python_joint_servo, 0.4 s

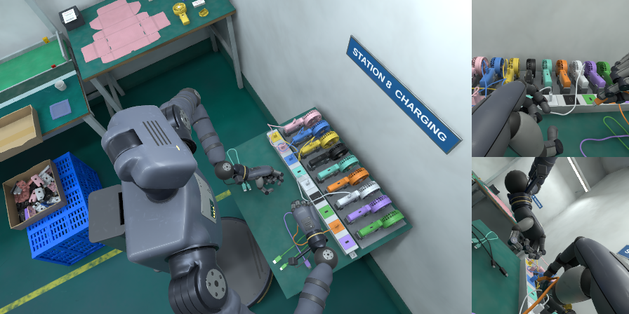R joints 29 40 -63 96 135 -43 -113, 391 5 140, 10 71 -70, -24 70 67, 0, tips 15 38 124, 16 55 126, 7 45 63, -10 43 56, -22 42 51. L joints 11 53 -81 128 -48 -61 142, 346 100 108, 39 -60 -70, -91 -39 -18, 11, tips 17 -28 107, 18 -66 108, 7 -44 74, -10 -40 66, -21 -39 60. Torso joints 814. Base. Camera 234 -307 1224, -1 47 -88, 96 -25 -14
right.servo_j([0.512, 0.702, -1.108, 1.678, 2.357, -0.751, -1.965])
right.gripper.move(0.000)
right.move_thumb(0.015, 0.038, 0.124)
right.move_index(0.016, 0.055, 0.126)
right.move_middle(0.007, 0.045, 0.063)
right.move_ring(-0.010, 0.043, 0.056)
right.move_little(-0.022, 0.042, 0.051)
left.servo_j([0.189, 0.930, -1.407, 2.229, -0.830, -1.059, 2.472])
left.gripper.move(0.011)
left.move_thumb(0.017, -0.028, 0.107)
left.move_index(0.018, -0.066, 0.108)
left.move_middle(0.007, -0.044, 0.074)
left.move_ring(-0.010, -0.040, 0.066)
left.move_little(-0.021, -0.039, 0.060)
torso.move(0.814)
base.move(0.000, 0.000, 0.000)

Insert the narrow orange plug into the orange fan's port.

right.servo_j([0.891, 0.673, -1.391, 1.702, 2.065, -0.530, -1.468])
right.move_thumb(0.016, 0.049, 0.121)
right.move_index(0.018, 0.044, 0.122)
right.move_ring(-0.010, 0.044, 0.055)
left.servo_j([0.184, 0.948, -1.405, 2.238, -0.836, -1.053, 2.483])
left.move_index(0.018, -0.065, 0.108)
left.move_ring(-0.010, -0.040, 0.065)
